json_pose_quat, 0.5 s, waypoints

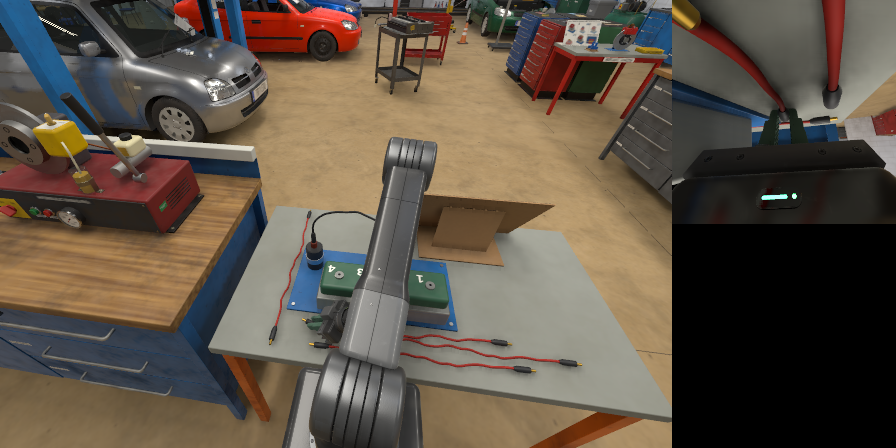R 348 142 9, 21 73 -65, -96 28 0, 14. Base. Camera -85 12 802, 74 11 -67, 14 -99 0
{"arm": {"position": [0.348, 0.142, 0.009], "rotation": [0.333, -0.545, 0.728, 0.250], "gripper": 0.014}, "base": [0.000, 0.000, 0.000]}

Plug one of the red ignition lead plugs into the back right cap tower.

{"arm": {"position": [0.316, 0.129, 0.072], "rotation": [0.215, -0.639, 0.707, 0.215], "gripper": 0.000}, "base": [0.000, 0.000, 0.001]}
